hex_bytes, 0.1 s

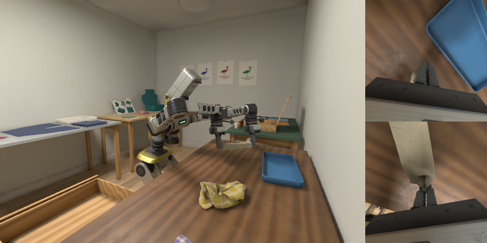R 208 315 1004, 11 99 -5, 19 -7 -98, 5. L 418 313 1047, 11 99 -7, 19 -9 -98, 4. Base. Camera 1203, 0 17 99, 100 0 0

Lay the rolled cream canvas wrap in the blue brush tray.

8478A38117D982074EF6084080B8047E282074BF6F800800800
